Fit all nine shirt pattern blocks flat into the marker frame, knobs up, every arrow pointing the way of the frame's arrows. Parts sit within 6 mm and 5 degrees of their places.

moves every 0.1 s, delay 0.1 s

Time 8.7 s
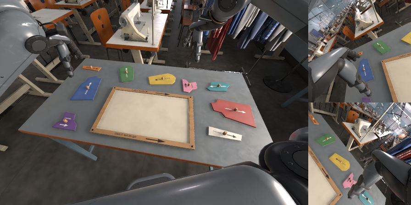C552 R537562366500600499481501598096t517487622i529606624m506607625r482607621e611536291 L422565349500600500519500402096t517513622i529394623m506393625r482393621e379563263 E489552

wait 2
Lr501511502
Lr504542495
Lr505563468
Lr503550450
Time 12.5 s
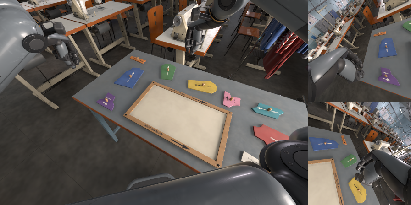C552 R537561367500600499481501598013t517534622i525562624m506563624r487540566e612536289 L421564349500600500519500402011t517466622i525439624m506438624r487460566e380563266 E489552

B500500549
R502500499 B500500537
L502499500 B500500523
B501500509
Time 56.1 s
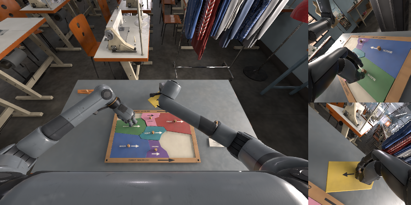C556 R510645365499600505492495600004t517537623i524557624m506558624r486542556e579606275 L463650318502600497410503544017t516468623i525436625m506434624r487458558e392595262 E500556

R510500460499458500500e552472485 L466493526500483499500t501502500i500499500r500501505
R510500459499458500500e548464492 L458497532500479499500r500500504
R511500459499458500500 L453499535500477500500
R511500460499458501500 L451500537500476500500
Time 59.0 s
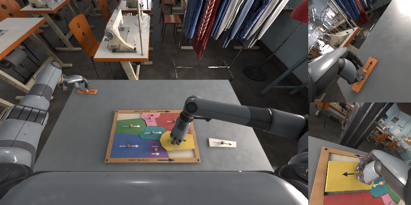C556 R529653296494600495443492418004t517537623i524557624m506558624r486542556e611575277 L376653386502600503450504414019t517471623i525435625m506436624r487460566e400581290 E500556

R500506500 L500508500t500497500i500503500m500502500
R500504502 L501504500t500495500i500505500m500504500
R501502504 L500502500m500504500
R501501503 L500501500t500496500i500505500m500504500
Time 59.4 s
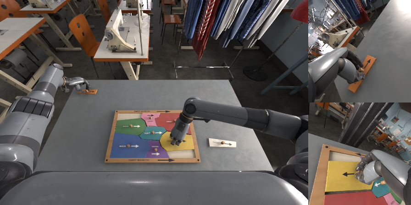C556 R529656296494600494443492418004t517537623i524557624m506558624r486542556e610576277 L376657386501600503450504414015t517469624i525438625m506437624r487460566e404578295 E500556

Lt500496500m500504500
Lt500492498i500504499m500503499
Lt502482493i499509496m500507496r500500497
Lt502479491i499510495m500509495
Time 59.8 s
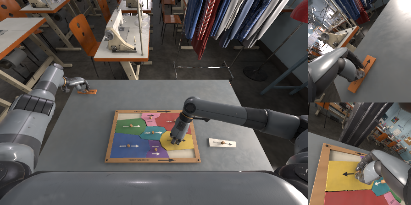C556 R529656297494600494443492418004t517538623i524557624m506558624r486542556e610576277 L376658386501600503450504414007t517465624i525442625m506441624r487460566e405577296 E500556

Lt502483493i499509497r500500497
Rt500512496i500494498m500493497 L500499500t502482493i499510497m500510496r500500497
Rt500504499i500498499m500498499 L500495500t503480492i499511496m500511495r500500497
R500499501t500499500i500501500m500501500 L499490500r500500497
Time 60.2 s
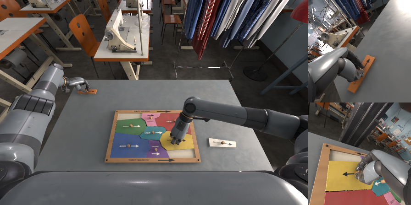C556 R529656297494600494443492418004t517537623i524557624m506558624r486542556e610576277 L376658386501600503450504414004t517462622i524443624m506442624r487460562e405577296 E500556

Rt500499500i500501500m500501500 L500483499t502481492r500500497
R500499500t500498500i500501500m500501500 L502477498t502482493i499509497m500510496
R500497499t500498500i500502500m500502500 L509477493501499500500m500509496r500499498
R500493499t500496500i500504500m500503500 L518480487t502483494
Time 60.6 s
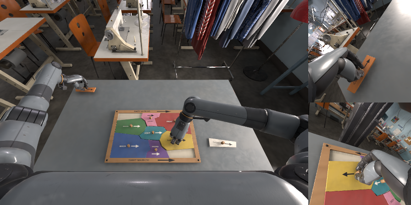C556 R529656297495600494443492418008t517536623i525559624m506560624r486542556e610576277 L376652385501600503450503414003t517462623i524443624m506442624r487460559e398582287 E500556

R501487499t500497500m500503499 L531487478t502484494i499508497r500499499
R504483499i500502500m500502500r500499502 L541493472t502485495m500508496r500499499
R514483500500501500500t500498500i500501500r500499505 L550498467t502486495i499507497r500499499e485510454
R525485499500503500500t500498500i500501500m500501500r500500506 L555499464500500500500t502487496m500507497r500499499e489508457
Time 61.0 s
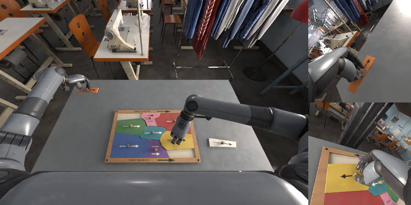C556 R530651297494600495443492418015t517532623i525563624m506563624r487542557e612573276 L390645377501600504450504413004t517463623i524443624m506442624r487459557e389588268 E500556

R541490497500505499500m500501500r500499506 L557500463i500506498
R555495496500507499500t500498500r500499505 L556500463500499499500r500499500
R564498496500508500500r500499504 L556500463
R569500496500508499500 L556500464t501488496
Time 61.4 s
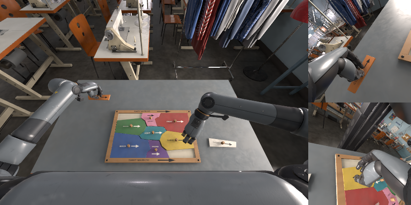C556 R543647297495600495438493422017t517530623i525564624m506564624r487541564e620562266 L411645362501600504451504413004t517463623i524443624m506442624r486458556e386593250 E500556

R570500496500508499500 L556501464499500500500t501489496m500506497
R567500496500508499500 L556501464t501490496i500506498
R558502497500507499500 L556501464
R547505498500506499500 L555501464
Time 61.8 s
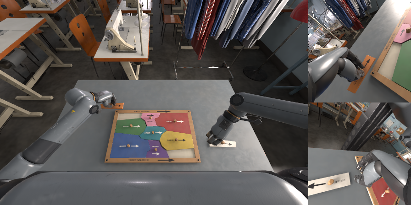C556 R577647295495600497428494431019t517529623i525564624m506564624r487540566e625546254 L439645344502600504452504413004t517463623i524443624m506442624r486457557e390599239 E500556

R531509498500504499500e500494498 L555501464500499500500t502487495i500506497m500507497e526521480
R517511499 L556501463t502485495i499507497
R507510500 L556501464t502484494m500508496
R502507499500500499500 L555501464t502482493i499509497m500509496
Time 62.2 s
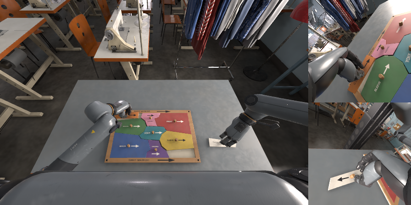C556 R592650294495600497423495436019t517529623i525564624m506564624r487540567e625544252 L464645327502600504453505412004t517463623i524443624m506442624r486457557e401608231 E500556

R499504500 L555500463
R499501500 L556501463
L556501464500499499500
L556501464
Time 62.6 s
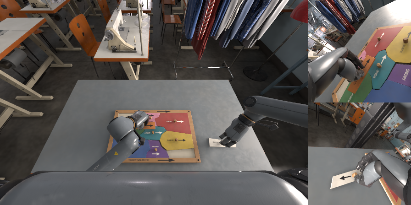C556 R592652294496600497423495436019t517529623i525564624m506564624r487540567e626545252 L488645311502600504452505412003t517463623i524443624m506442624r486457557e415614225 E500556

L556500463t502484494i499508497
L556500463499500500500
L555501464
L552501466
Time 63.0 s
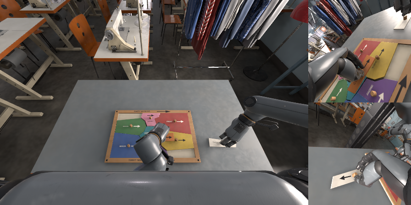C556 R592652294496600497423495436019t517529623i525564624m506564624r487540567e626545252 L513645294502600504454505411004t517463623i524443624m506442624r486457557e431618219 E500556

L545503470
L536507476500500499500
L524511484
L513513491
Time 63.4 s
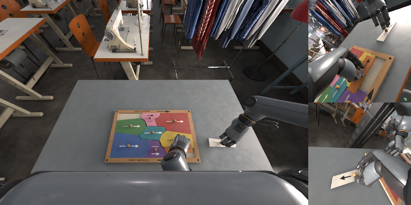C556 R592652294496600497423495436019t517529623i525564624m506564624r487540567e625545252 L533647281502600504454505411004t517463623i524443624m506442624r486457557e443618216 E500556

L505511496
L500508500
L499505501t501485494m500508496
hold
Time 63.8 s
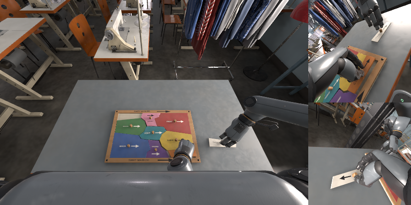C556 R592652294496600497423495436019t517529623i525564624m506564624r487540567e626545252 L536651279503600504454505411004t517463623i524443624m506442624r486457557e444618216 E500556

hold
hold
R499501500 L499501499501502498500
R499503500 L498502498501504497500
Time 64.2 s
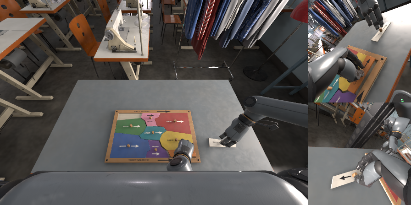C556 R592652294496600497423495436019t517529623i525564624m506564624r487540567e625545252 L536652279503600504454505411004t517463622i524443624m506442624r486457557e444618216 E500556

R500508500 L499504499
R500512500 L499506500
R500512500 L500506500e497502504
R500509500t500501500i500498500m500498500 L500506500
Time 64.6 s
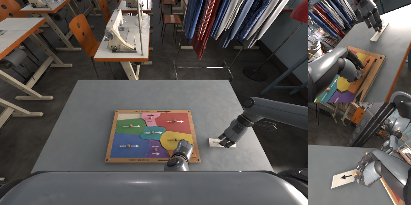C556 R592655294496600497423495436019t517529623i525564624m506564624r487540567e626547253 L536654278506600504451507413004t517463622i524443624m506442624r486457557e441618216 E500556

R500505500t500503500i500496500m500496500 L500504500
Rm500496500 L500502500
Ri500496500m500495500 L500501500
Rt500502501i500496500m500496500 L500501500
